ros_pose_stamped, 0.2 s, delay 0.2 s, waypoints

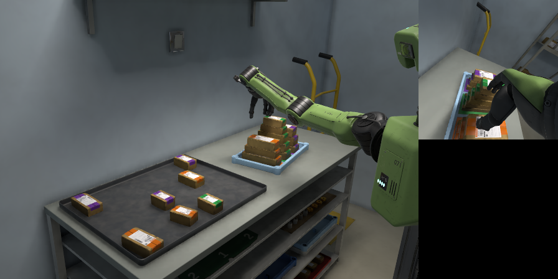R 207 -821 981, 5 -13 -99, -89 -45 2, 72, tips 14 3 124, 21 90 126, 4 90 125, -13 91 122. Base. Camera 710 729 1438, -17 -93 -34, -99 17 2
pose: {position: {x: 0.2070, y: -0.8211, z: 0.9814}, orientation: {x: 0.851, y: -0.521, z: 0.056, w: 0.045}}
gripper: {position: 0.0725}
thumb: {thumb_x: 0.0145, thumb_y: 0.0029, thumb_z: 0.1244}
index: {index_x: 0.0207, index_y: 0.0904, index_z: 0.1256}
middle: {middle_x: 0.0037, middle_y: 0.0903, middle_z: 0.1252}
ring: {ring_x: -0.0129, ring_y: 0.0909, ring_z: 0.1215}
base: {forward: 0.0000, left: 0.0000, turn_left: 0.000}

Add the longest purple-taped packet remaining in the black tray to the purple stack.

pose: {position: {x: 0.2579, y: -0.7954, z: 0.9431}, orientation: {x: 0.783, y: -0.609, z: 0.107, w: 0.066}}
gripper: {position: 0.0728}
thumb: {thumb_x: 0.0145, thumb_y: 0.0030, thumb_z: 0.1245}
index: {index_x: 0.0207, index_y: 0.0906, index_z: 0.1256}
middle: {middle_x: 0.0037, middle_y: 0.0905, middle_z: 0.1253}
ring: {ring_x: -0.0128, ring_y: 0.0912, ring_z: 0.1215}
base: {forward: -0.0001, left: 0.0000, turn_left: 0.001}
